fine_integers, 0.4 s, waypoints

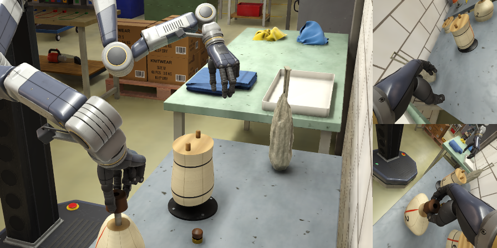R 461 -431 170, 0 0 -100, -12 99 0, 35, tips 15 20 124, 24 71 125, 6 70 125, -10 43 56, -22 42 51. L 511 160 210, 6 -6 -100, -69 71 -9, 66, tips 15 -6 124, 24 -87 126, 6 -87 125, -10 -40 66, -21 -39 60. Base. Camera 844 -1123 659, -30 87 -39, 95 33 0
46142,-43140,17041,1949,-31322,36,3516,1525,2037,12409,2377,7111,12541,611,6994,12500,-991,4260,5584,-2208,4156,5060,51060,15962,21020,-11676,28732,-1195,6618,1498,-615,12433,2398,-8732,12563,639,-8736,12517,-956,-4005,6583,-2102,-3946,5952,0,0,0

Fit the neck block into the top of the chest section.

46165,-43038,15022,1963,-31323,33,2005,1636,3390,12125,2267,6328,12365,612,6491,12334,-1001,4277,5572,-2177,4158,5048,51066,15961,21020,-11679,28738,-1220,6639,1505,-615,12433,2410,-8772,12567,626,-8795,12518,-960,-3996,6580,-2079,-3953,5954,4,1,-1
